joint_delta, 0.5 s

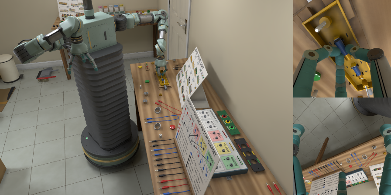R joints 105 54 -72 121 -122 143 107, 372 -256 401, 0 0 -100, 0 100 0, 142, tips 0 -82 147, 71 41 147, -71 41 147. L joints 79 85 -123 126 -139 66 93, 254 426 30, -1 0 -100, 48 87 0, 7, tips 0 16 146, 8 -7 143, -4 -8 143. Torso joints 436. Base. Camera 1520 -697 1016, -65 49 -58, 63 78 -4

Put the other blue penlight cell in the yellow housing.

R500498498497499500499500 L481483494482495473521493t500490495i495505496m505507495
